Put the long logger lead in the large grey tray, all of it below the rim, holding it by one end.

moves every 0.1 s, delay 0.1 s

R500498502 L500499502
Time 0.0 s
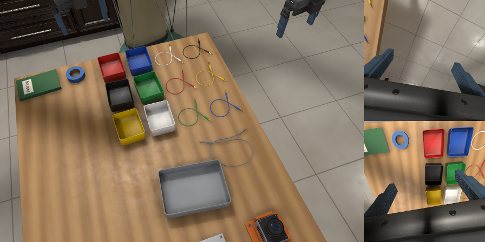C557 R431645424500600500588500548110e322562485 L587658436500600500588500548110e633620553

hold
R499498501
R498498501 L501498501
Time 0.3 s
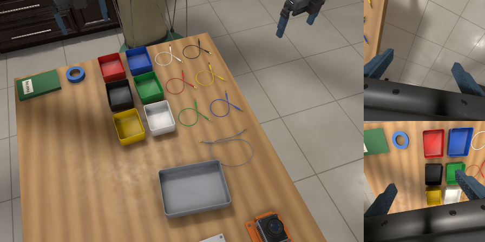C557 R431645424500600500588500548110e322562486 L587658436500600500588500548110e633620553

R497498500
R495497500499500500500
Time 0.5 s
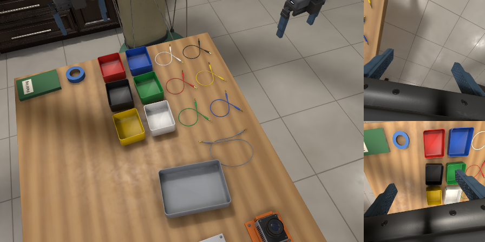C557 R430645424500600500588500548110e322562486 L587658436500600500588500548110e633620553

R493497500
R491497499e499500500
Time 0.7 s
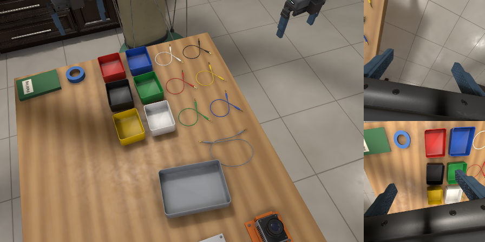C557 R429644423500600500588500548110e321563486 L587658436500600500588500548110e633620553

R490497498499501499500e500500501
R490496499e498501501
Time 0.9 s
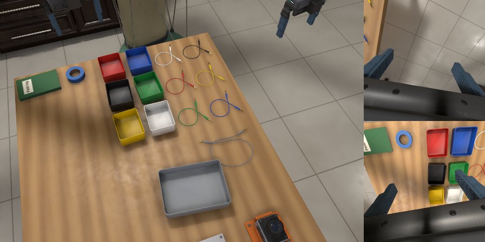C557 R427644423501600499588500548110e320564487 L587658436500600500588500548110e633620553

R488496499e497503501
R487496498499500499500e496504501
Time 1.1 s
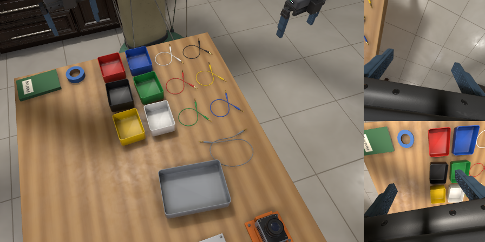C557 R424644422501600499588499547110e318565489 L587658436500600500588500548110e633620553

R485498497e495506502
R485497498499500499500e495505502
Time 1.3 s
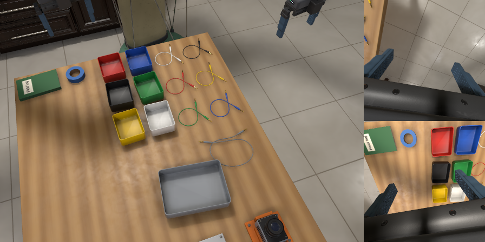C557 R422643421502600498588499548110e315567491 L587658436500600500588500548110e633620553

R484498498e493507503
R484498498499500499500e494507503
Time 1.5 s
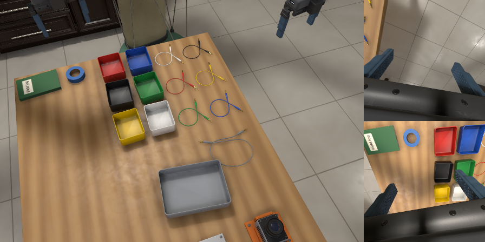C557 R418643420503600498588498548110e313569492 L587658436500600500588500548110e633620553

R483499498500500498500e493509503
R483499498500499498500e493510503
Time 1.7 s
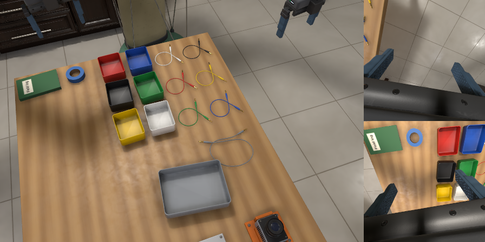C557 R414643420504600497588497548110e310571494 L587658436500600500588500548110e633620553

R483500498e493511502
R483501498499499499500e493512502
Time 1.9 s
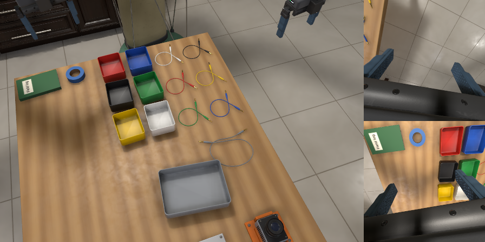C557 R410644419506600497587496548110e307574496 L587658436500600500588500548110e633620553

R484502498499499498500e493513502
R484503499499499498500
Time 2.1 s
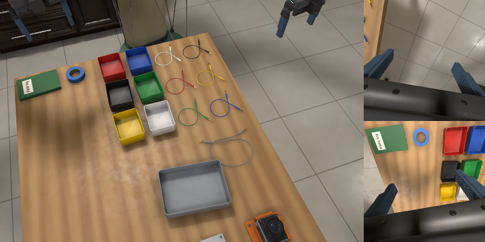C557 R407644418507600497587495549110e304578498 L587658436500600500588500548110e633620553

R485504499500499498500
R486504499500498498500
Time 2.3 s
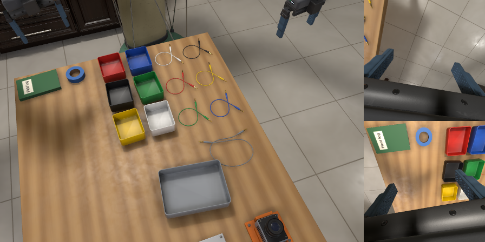C557 R403645417509600497587494550110e301582500 L587658436500600500588500548110e633620553

R487505499500498498500e493521499
R489506499500497498500e494525496
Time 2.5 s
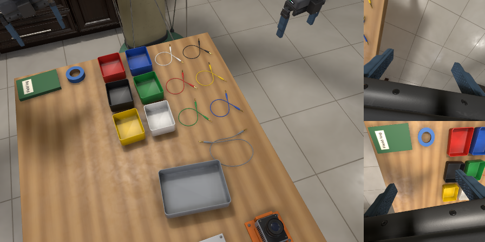C557 R400647416511599497586492551110e299586501 L587658436500600500588500548110e633620553

R490508499499497498500e495525496
R492508499499497498500e495527495
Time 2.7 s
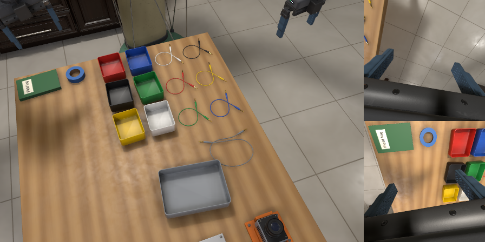C557 R399648416513599497585491553110e297591502 L587658436500600500588500548110e633620553

R495508499500496498500e496531492
R497509499500495498500e497535490
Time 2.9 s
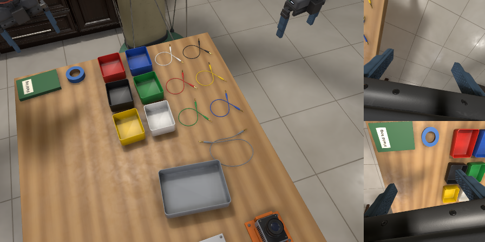C557 R397651415515599497583489555110e295595503 L587658436500600500588500548110e633620553

R499510499500495498500e498537489
R501509498500495498500e500536487
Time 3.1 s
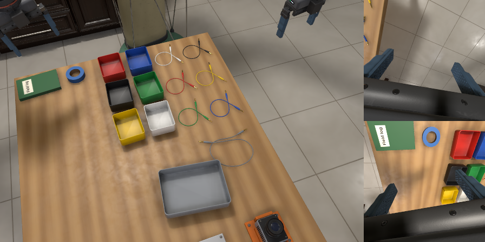C557 R396653414517599498580487558110e294600503 L587658436500600500588500548110e633620553

R503509498499495498500e502539485
R506509498499494498500e503540484
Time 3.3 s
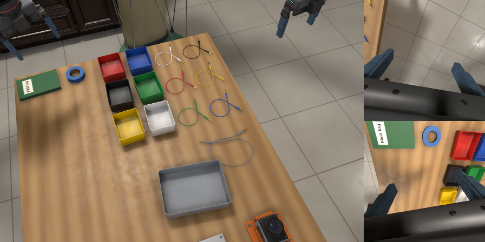C557 R396656413519598499578486561110e294604502 L587658436500600500588500548110e633620553

R508508498499493498500e505540482
R510508497500493498500e507538481
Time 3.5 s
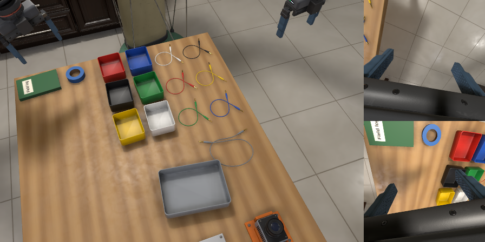C557 R398658413520598499575485565110e294610500 L587658436500600500588500548110e633620553

R512507497499493499500e509533480
R513508497499493499500
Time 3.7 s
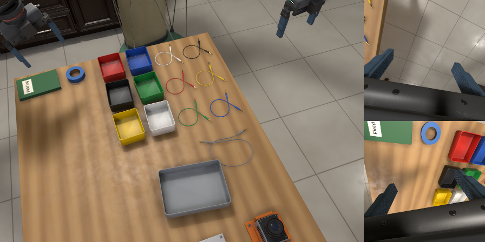C557 R399659412522598500572484568110e294616498 L587658436500600500588500548110e633620553

R515505497499493499500
R516504498499492499500e512529479
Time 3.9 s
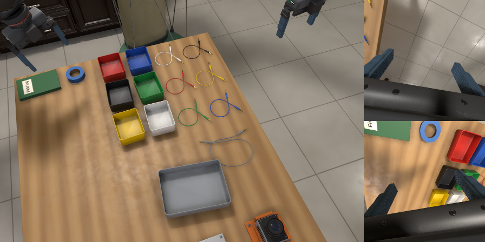C557 R403662410523597500567484573110e296621495 L587658436500600500588500548110e633620553

R518504497499492499500
R518503497498492499500e515522478 Le495502494
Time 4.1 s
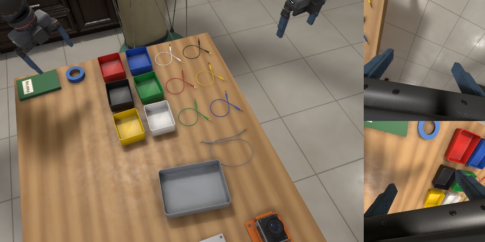C557 R407663410523597501562484577110e298626491 L587658436500600500588500548110e633620553

R519503497498492500500e514517479
R522499496497491500500e518516476 L500498502
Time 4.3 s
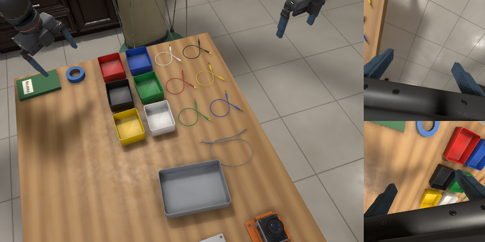C557 R410664409524597502558485580110e300629488 L587659436500600500588500548110e633620553

R525499496498490500500e521517473
R524499497498491500500e519513476
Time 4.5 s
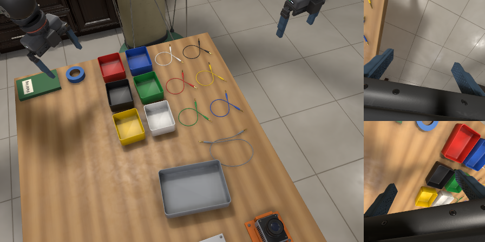C557 R415665408523597502552486584110e302632485 L587658436500600500588500548110e633620553

R520498498498493501500e519511478
R520496498497493501500e520511478 L500498502
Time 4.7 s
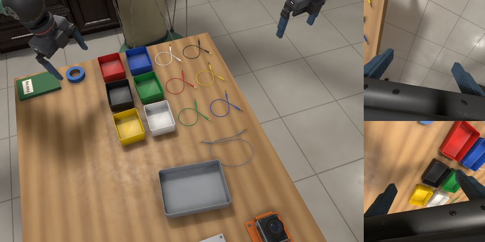C557 R420665407523597502547487588110e306634480 L587659436500600500588500548110e633620553

R520496498497492501500e519507479
R520496499498492501500e518505480
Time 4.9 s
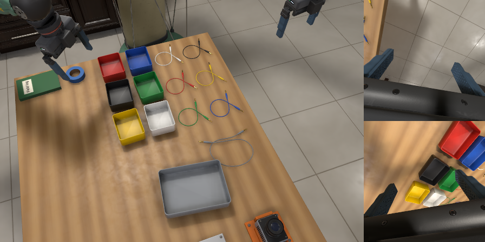C557 R424664406522598501542489590110e309635477 L587658436500600500588500548110e633619553

R519494499498493501500e518505481
R519494499497493501500e519504481
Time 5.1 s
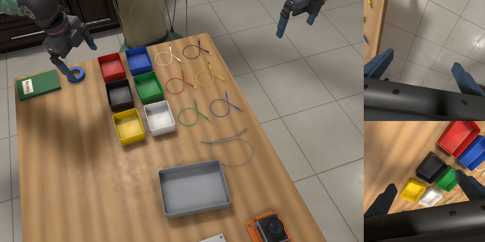C557 R427664406521598501538491592110e312636473 L587659436500600500588500548110e633620553

R518494499497494501500e517502483
R517493499498494501500e517500483
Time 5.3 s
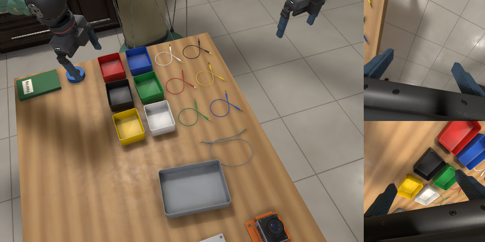C557 R433663405520598500532493595110e315636470 L587659436500600500588500548110e633620553

R515493499498494502500e518501483
R515493500497494502500e516500485
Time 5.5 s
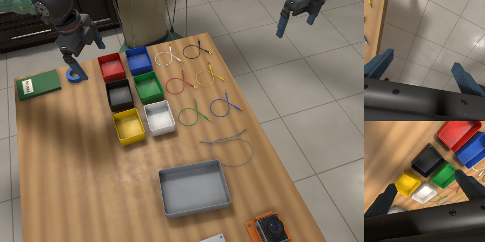C557 R436662404519598500527495596110e318635467 L587659436500600500588500548110e633620553

R514493500497495502500e517498485
R512493500498496501500e515499487
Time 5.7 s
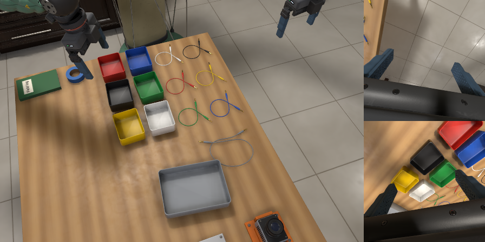C557 R439661404518598498523497597110e321635465 L587658436500600500588500548110e633620553

R512494500498496501500e515498487
R511493500498496501500e514498488
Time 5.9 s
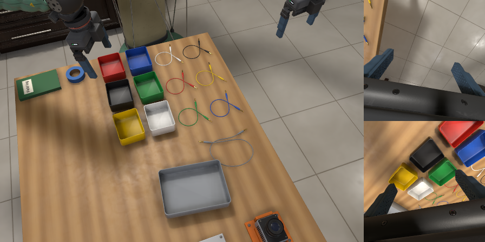C557 R442660404517599498520499598110e323634463 L587658436500600500588500548110e633620553

R509494501498496501500e512499490
R508494501499497501500e512500490
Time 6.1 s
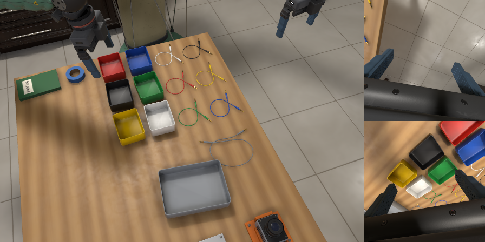C557 R444658403516599497517500599110e325633461 L587659436500600500588500548110e633620553

R507495501499498501500e511499491
R506495501499498501500
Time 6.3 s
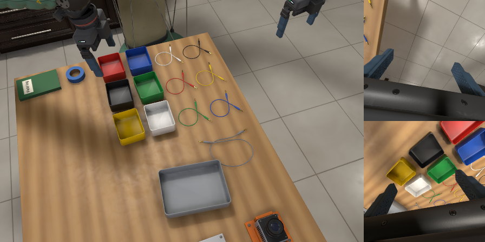C557 R446658403515599497515501599110e326632460 L587659436500600500588500548110e633620553

R504495501499498501500
R503498501
